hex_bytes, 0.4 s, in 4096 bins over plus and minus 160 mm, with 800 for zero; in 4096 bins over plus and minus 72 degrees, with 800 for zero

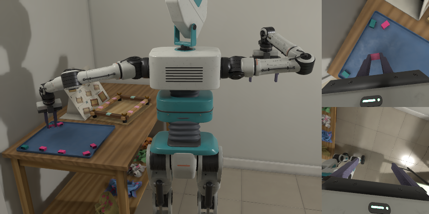R 558 546 1721, 0 100 0, 99 0 -10, 128. L -660 783 1696, -14 96 25, 89 1 45, 33. Base. Camera 1623, -1 38 93, 100 3 0

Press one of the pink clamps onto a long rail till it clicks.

8008008008008008000008FEC4F7C37C08038B1FFF800800800
